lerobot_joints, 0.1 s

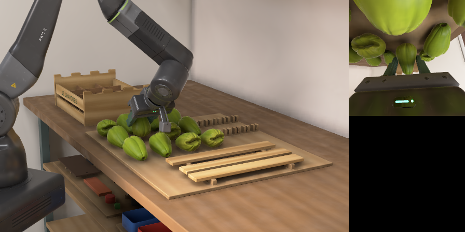R joints 57 36 94 49 76 47, 363 -244 65, 48 60 -64, -79 62 -1, 50. Torso joints 381. Camera -1004 -939 505, 88 38 -27, 40 -92 1
{"j1.pos": 56.8, "j2.pos": 36.2, "j3.pos": 94.5, "j4.pos": 48.7, "j5.pos": 76.3, "j6.pos": 47.2, "grip.pos": 45, "t1.pos": 381.0}

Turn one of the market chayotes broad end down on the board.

{"j1.pos": 59.6, "j2.pos": 40.7, "j3.pos": 92.9, "j4.pos": 52.9, "j5.pos": 82.3, "j6.pos": 42.7, "grip.pos": 42, "t1.pos": 381.1}
